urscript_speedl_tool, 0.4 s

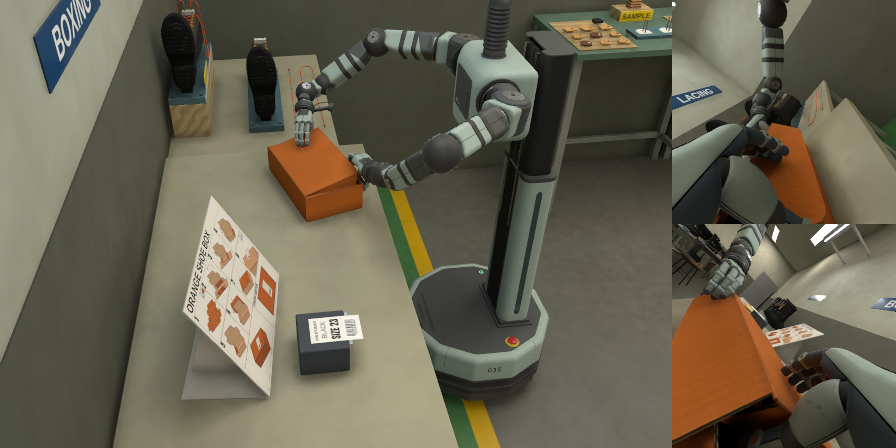R -107 1014 1847, 3 85 -52, -11 -52 -85, 71, tips 16 -1 105, 18 82 105, 3 82 105, -11 81 102. L 58 1028 1682, -22 85 49, 32 53 -78, 73, tips 7 7 103, 17 -77 106, 5 -79 105, -5 -90 99. Base. Camera 1890, -1 58 81, 100 1 0

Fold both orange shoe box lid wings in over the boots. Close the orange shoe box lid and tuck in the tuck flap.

speedl(in_tool([0.000, 0.001, 0.001, 0.00, 0.00, 0.00]), a=5) # right
rq_move(85) # right
set_thumb([-0.007, -0.002, -0.002]) # right
set_index([-0.001, -0.003, 0.003]) # right
set_middle([0.000, 0.000, 0.000]) # right
set_ring([0.000, 0.000, 0.000]) # right
speedl(in_tool([0.093, -0.025, -0.049, 0.00, 0.00, 0.00]), a=5) # left
rq_move(66) # left
set_thumb([0.000, 0.008, -0.003]) # left
set_index([0.000, -0.005, 0.000]) # left
set_middle([0.001, -0.006, 0.000]) # left
set_ring([0.000, 0.000, 0.000]) # left
set_base([0.000, 0.000, 0.000])
